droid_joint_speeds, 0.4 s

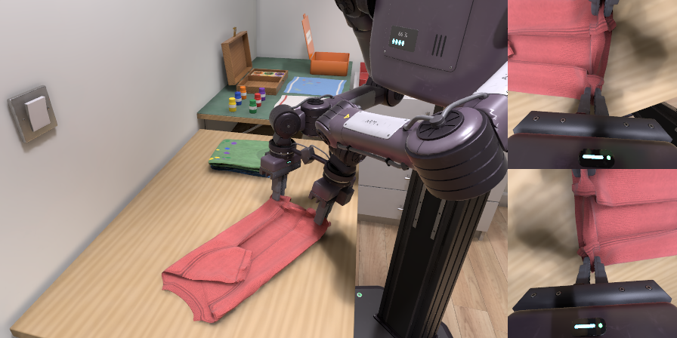R joints -34 2 -8 124 29 -85 -126, 291 -216 44, 8 2 -100, 96 26 8, 8. L joints 62 4 -110 103 -64 -41 107, 256 -81 43, 13 -16 -98, -96 -26 -9, 7. Torso joints 830. Base. Camera 743 448 595, -43 -75 -51, -86 50 -1

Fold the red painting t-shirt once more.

[-0.01, -0.02, 0.00, 0.14, -0.02, 0.00, 0.00, 0.93, 0.08, -0.01, 0.07, 0.12, -0.21, -0.07, 0.17, 0.96, 0.000, 0.000, 0.000, 0.000]
